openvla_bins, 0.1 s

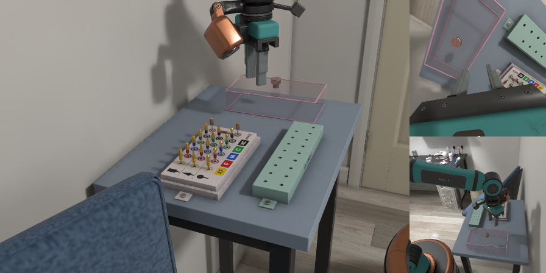R 108 -128 964, 5 89 46, 34 42 -84, 40. Camera 442, -5 -88 -47

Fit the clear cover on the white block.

136 125 135 128 128 128 93
